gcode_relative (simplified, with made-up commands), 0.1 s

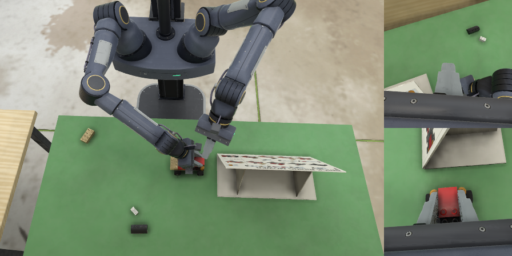R 544 168 71, -1 57 -82, 100 1 0, 31. L 622 175 353, 53 -25 -81, -42 -91 0, 0. Base. Camera 949 111 1214, -44 2 -90, -2 100 3

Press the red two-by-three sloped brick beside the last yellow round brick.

T1 G91 G1 X0.2 Y0.4 Z3.0 A0.2 B-0.1 C0.0 S0.0
T2 G91 G1 X0.5 Y0.1 Z-0.3
